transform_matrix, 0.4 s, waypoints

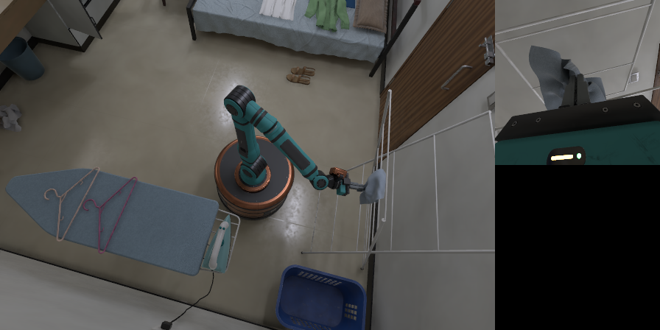R 175 576 957, -14 98 -14, -99 -14 0, 2. Camera 750 101 2223, -39 -8 -92, -25 97 2
matrix: 0.019 -0.990 -0.138 0.175 -0.136 -0.140 0.981 0.576 -0.991 0.000 -0.137 0.957; gripper: 0.002

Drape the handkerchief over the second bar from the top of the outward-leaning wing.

matrix: -0.006 -0.990 -0.140 0.176 0.030 -0.140 0.990 0.577 -1.000 0.002 0.030 0.956; gripper: 0.000
